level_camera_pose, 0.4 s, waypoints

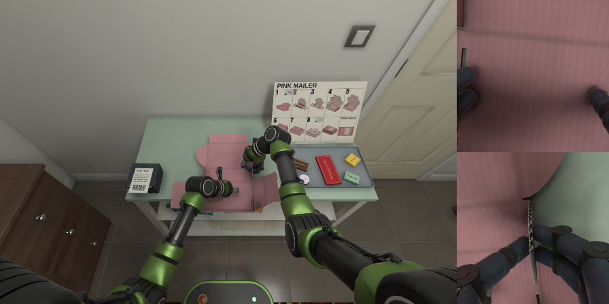R 104 836 500, 0 100 1, 100 0 -1, 0, tips 0 -8 145, 12 7 146, -12 7 147. L -31 870 415, -4 92 38, 100 4 1, 104, tips 0 61 145, 12 -60 147, -12 -60 147. Base. Head 0 54. Camera 891, 0 81 58, 100 0 0
R526709375500600501600500499000t500500500i500500500m500500500 L492718354496592538600504501104t500500500i500500500m500500500 B500500500 E500500

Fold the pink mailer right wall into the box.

R526707367500596528600500499000t500510495i500493497m500489495 L492721353495593537600505501103t500502499m500507502
